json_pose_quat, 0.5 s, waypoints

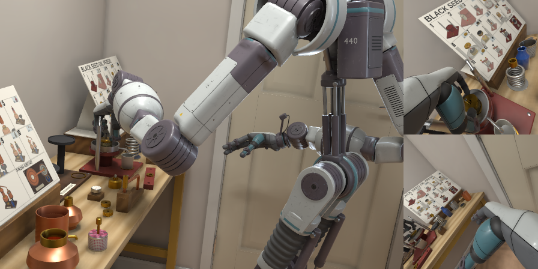R 390 -166 68, 37 83 -42, 87 -46 -16, 119, tips 21 -14 152, 30 130 154, 6 130 154. L 678 240 101, 0 -1 -100, -100 0 0, 24, tips 24 -27 134, 26 -88 136, 9 -56 79. Base. Camera -663 1419 634, 59 -76 -26, -77 -63 11
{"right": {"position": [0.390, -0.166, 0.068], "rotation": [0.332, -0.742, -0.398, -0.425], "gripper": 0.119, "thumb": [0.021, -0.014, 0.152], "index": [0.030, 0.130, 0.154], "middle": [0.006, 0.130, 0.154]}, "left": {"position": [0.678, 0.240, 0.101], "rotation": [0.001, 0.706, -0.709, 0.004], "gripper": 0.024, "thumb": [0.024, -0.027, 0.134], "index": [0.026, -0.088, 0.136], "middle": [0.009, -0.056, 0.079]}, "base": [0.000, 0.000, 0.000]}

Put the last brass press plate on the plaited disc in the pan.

{"right": {"middle": [0.006, 0.130, 0.155]}, "left": {"gripper": 0.026, "thumb": [0.024, -0.025, 0.134], "index": [0.026, -0.089, 0.136]}}
